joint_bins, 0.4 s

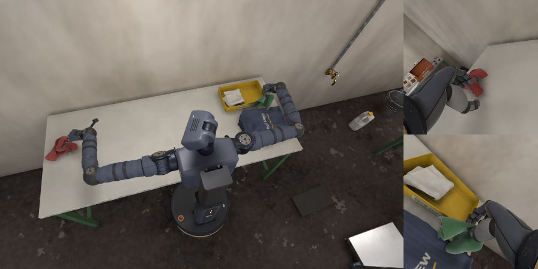R joints 95 93 -92 87 87 -55 -8, 484 -614 978, 0 -12 -99, 100 1 0, 6, tips 10 39 123, 21 57 125, 4 61 125, -13 55 122, -27 56 109. L joints 47 90 -60 86 38 -55 79, 479 718 924, 13 22 -97, -48 -84 -26, 45, tips 15 -17 124, 21 -77 126, 4 -76 125, -13 -77 121, -28 -79 109. Torso joints 660. Base. Camera -368 184 2170, 47 -18 -87, -28 -96 5

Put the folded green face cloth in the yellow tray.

121 108 125 108 127 133 133 0 128 128 128 128 128 128 128 128 128 128 128 128 128 128 128 128 128 128 128 128 128 128 118 128 128 128 128 128 128 128 128 128 128 128 128 128 128 128 128 128 128 128
